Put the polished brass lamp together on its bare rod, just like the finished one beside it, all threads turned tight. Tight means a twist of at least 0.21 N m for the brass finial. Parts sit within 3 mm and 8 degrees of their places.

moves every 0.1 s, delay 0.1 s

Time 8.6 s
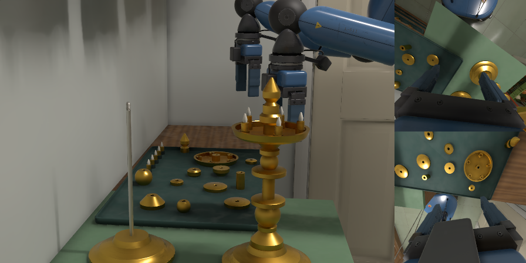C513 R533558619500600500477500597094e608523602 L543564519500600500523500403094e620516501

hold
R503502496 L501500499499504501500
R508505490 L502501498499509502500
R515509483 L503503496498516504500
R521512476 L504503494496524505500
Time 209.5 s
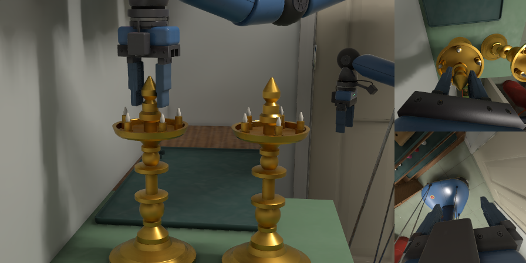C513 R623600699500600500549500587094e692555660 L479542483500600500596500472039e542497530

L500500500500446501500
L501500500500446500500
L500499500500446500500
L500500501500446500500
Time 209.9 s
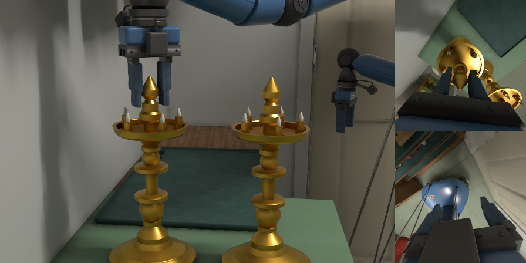C513 R623600699500600500549500587094e692555660 L479542483500600500580500560039e542498530

L500500501500446500500
L500500500500446500500
L500499500500446500461
L501499500500446501500
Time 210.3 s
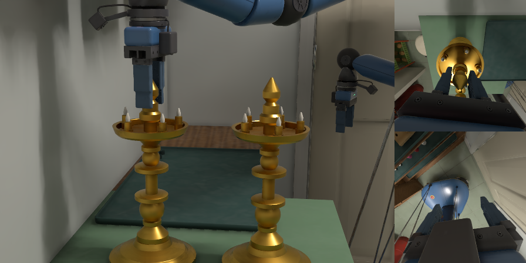C513 R623600699500600500549500587094e692555660 L479542484500600500511500599039e542497530

L501500500500449501500
L500500500500468500500
hold
L500500500
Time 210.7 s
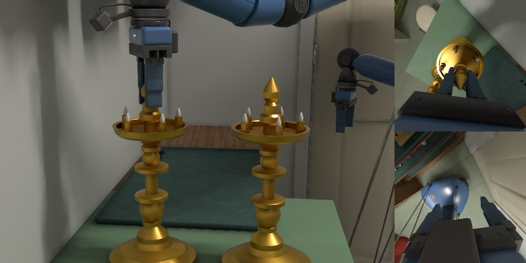C513 R623600699500600500549500587094e692555660 L479542483500600500463500593029e543498530

hold
hold
hold
L500500500500523500500
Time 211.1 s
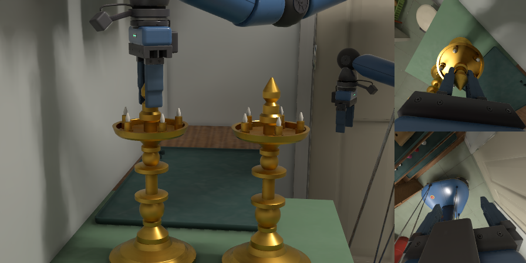C513 R623600699500600500549500587094e692555660 L479542483500600500463500593029e543498530

L500500500500546500500
L500500500500553500500
L500500500500553500500
L500500500500554500500
